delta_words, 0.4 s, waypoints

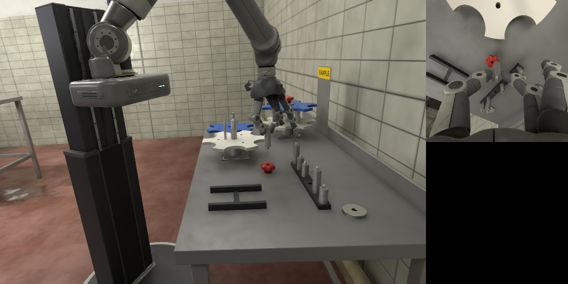R 173 242 885, 1 100 0, 84 -1 54, 16, tips 0 -22 175, 30 99 175, 0 18 177, -30 99 175. Base. Camera 401, -2 30 95, 100 7 0

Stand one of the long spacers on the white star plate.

R left 56 up 11 away 86 tipaway 1 close 15t500510497i500500500m500484494r500497501 B500500500
